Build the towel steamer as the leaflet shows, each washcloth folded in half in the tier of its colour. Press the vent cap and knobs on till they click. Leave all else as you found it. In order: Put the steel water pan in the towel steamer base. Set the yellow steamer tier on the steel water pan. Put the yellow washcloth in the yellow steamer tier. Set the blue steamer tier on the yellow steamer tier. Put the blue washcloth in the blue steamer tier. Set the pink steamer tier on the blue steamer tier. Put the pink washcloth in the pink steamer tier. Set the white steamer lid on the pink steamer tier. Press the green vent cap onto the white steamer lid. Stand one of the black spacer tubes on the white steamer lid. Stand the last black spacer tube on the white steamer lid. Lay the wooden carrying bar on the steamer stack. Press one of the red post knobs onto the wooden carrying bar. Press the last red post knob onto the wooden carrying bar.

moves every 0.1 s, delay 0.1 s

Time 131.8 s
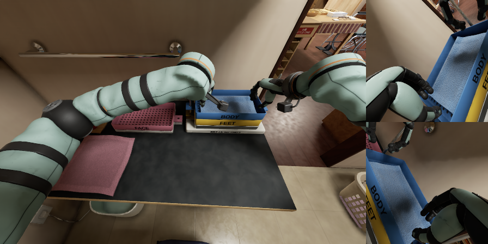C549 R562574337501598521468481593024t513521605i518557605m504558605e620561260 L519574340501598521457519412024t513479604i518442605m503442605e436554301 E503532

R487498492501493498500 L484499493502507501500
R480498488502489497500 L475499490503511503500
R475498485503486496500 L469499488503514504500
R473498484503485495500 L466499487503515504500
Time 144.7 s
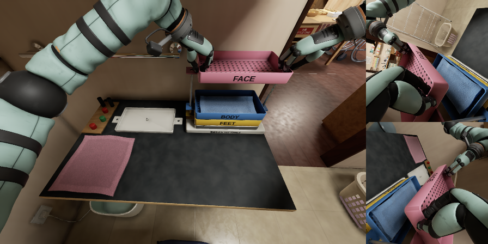C549 R575549342501594535400500505000t512535604i517544605m502544605e614547270 L512549345501594535400500505000t513463603i518454605m502454605e431537300 E503532

R500504499 L497504499
R500504499 L497504499
R500504498 L497504499
R500504498 L498504499
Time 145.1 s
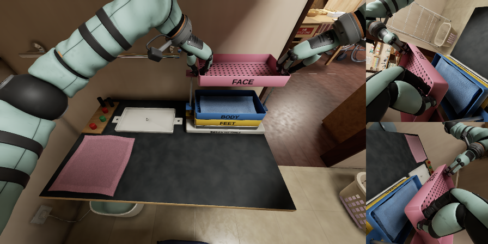C549 R575551342502594535400500505000t512535604i517544605m502544605e614548270 L512551345501594535400500505000t513463603i518454605m502454605e430539300 E503532

R500504499 L498505499
R500504499 L497505499
R500504499 L497505499
R500504499 L497504499
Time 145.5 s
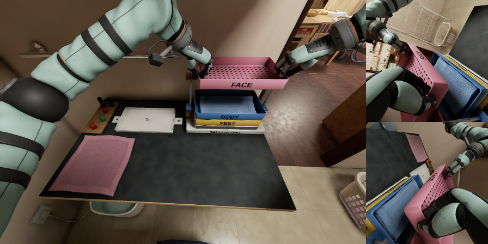C549 R575554342501594535400500505000t512535604i517544605m502544605e614550269 L512554345501594535400500505000t513463603i518454605m502454605e429540300 E503532

L498502499
R500499498
hold
L497499499
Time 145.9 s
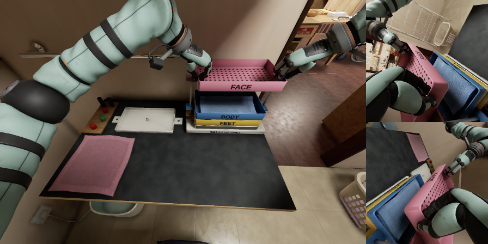C549 R575555342502594535400500505000t512535604i517544605m502544605e615551269 L512555345501594535400500505000t513463603i518454605m502454605e429541300 E503532

hold
R500502499 L497502500t503471481i498523486m502513492
R500507499 L498507500
R500514499 L498514499
R500519499e498518500 L497520499
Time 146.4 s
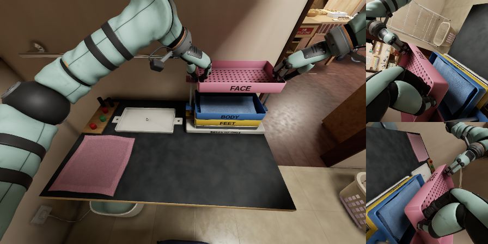C549 R575557342502594535400500505000t512535604i517544605m502544605e615552268 L512557345501594535400500505000t513463603i518454605m504454605e429542300 E503532

R500522499e498520499 L497523499
R500523499 L498524499
R500523499 L498523499
R500522499 L497523499
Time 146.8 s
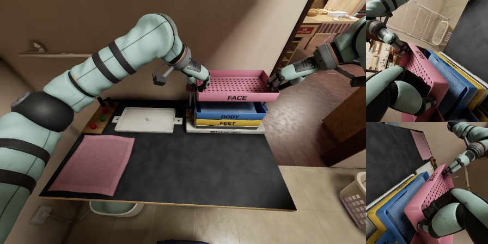C549 R575567342502594535400500505000t512535604i517544605m502544605e615559267 L512567345501594535400500505000t513463603i518454604m505454605e427548300 E503532

R500519498 L497520499
R500514499 L497515499
R500508499 L498508499
hold
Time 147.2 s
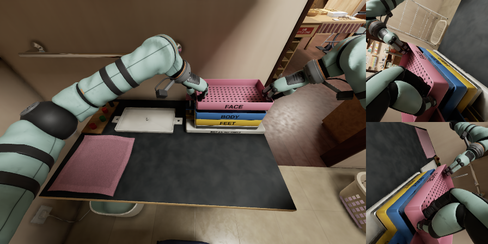C549 R575576342501594535400500505000t512535604i517544605m502544605e615565265 L512576345501594535400500505000t513463603i518454605m505454605e426554299 E503532

hold
hold
R500500499 L497500499
R500502499 L498502499
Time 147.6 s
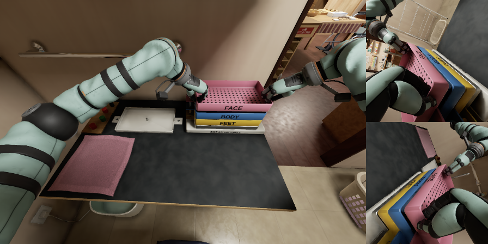C549 R575576342502594535400500505000t512535604i517544605m502544605e615565265 L512577345501594535400500505000t513463603i518454604m505454605e426555299 E503532

R500503499 L498503499
R500502499 L498503499
R500502499 L497503499
R500503499 L497503499t504471482i498523487m499514492
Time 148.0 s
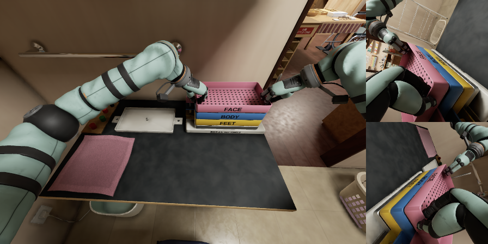C549 R575578342501594535400500505000t512535604i517544605m502544605e615566265 L512578345501594535400500505000t513463603i518454604m505454605e426556299 E503532

R500503499t505534478i498474484m502485491 L498503499
R500503499 L498504499
R501504499 L498504499500500500500
R500498500m501487493 L499498500
